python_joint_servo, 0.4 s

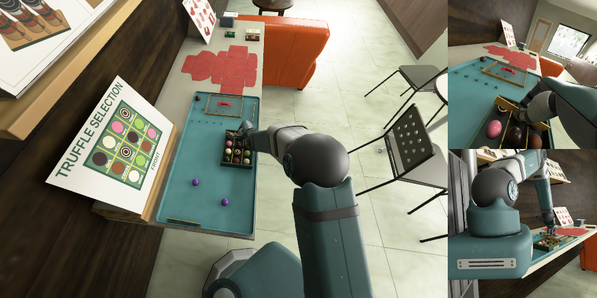R joints -63 54 92 -14 32, 339 627 71, -17 37 -91, 78 62 10, 0, tips 15 42 124, 17 54 125, 7 45 62. Torso joints 710. Base. Head 55 58. Camera -21 230 797, 30 43 -85, 82 -57 0
arm.servo_j([-1.107, 0.934, 1.608, -0.238, 0.558])
arm.gripper.move(0.000)
arm.move_thumb(0.015, 0.042, 0.124)
arm.move_index(0.017, 0.054, 0.125)
arm.move_middle(0.007, 0.045, 0.062)
torso.move(0.710)
base.move(0.000, 0.000, 0.000)
head.move(0.959, 1.014)

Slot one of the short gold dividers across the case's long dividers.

arm.servo_j([-1.109, 0.924, 1.609, -0.229, 0.560])
arm.move_thumb(0.016, 0.052, 0.121)
arm.move_index(0.018, 0.044, 0.122)
head.move(0.957, 1.014)
